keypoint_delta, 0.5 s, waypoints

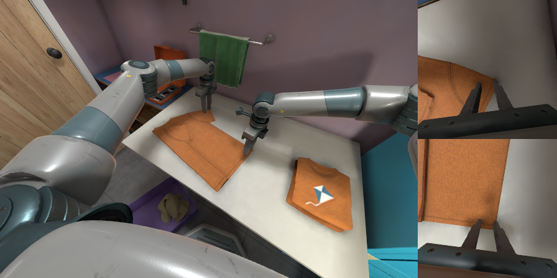R 191 551 393, 0 100 0, 67 0 74, 35. L -15 553 700, 0 100 0, 67 0 74, 34. Base. Head 18 50. Camera 572, 0 77 64, 100 0 0

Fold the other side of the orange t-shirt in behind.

R501508499 L500508500 B500500500
